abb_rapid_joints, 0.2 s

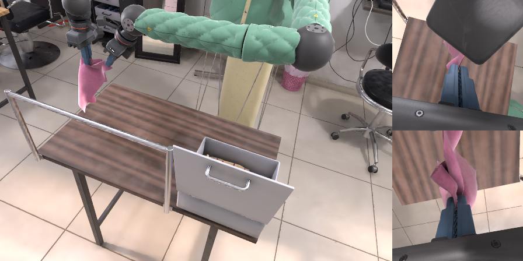R joints 79 47 -78 102 83 -95 -53, 799 -238 1083, 0 1 -100, 96 28 0, 3. L joints 90 26 -94 101 87 -53 3, 779 -140 1110, 15 -52 -84, -96 -29 0, 2. Torso joints 780. Camera 1330 587 1653, -62 -38 -69, -60 80 10
T_ROB_R: MoveAbsJ [78.7,47.1,-77.9,101.6,82.9,-94.8,-53.1], vmax, fine, tool0;
T_ROB_R: g_MoveTo 2.6;
T_ROB_L: MoveAbsJ [90.1,25.7,-94.1,101.3,87.3,-52.8,2.8], vmax, fine, tool0;
T_ROB_L: g_MoveTo 1.9;
Set_torso [780.1];

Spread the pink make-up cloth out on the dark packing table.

T_ROB_R: g_MoveTo 3.9;
T_ROB_L: g_MoveTo 3.8;
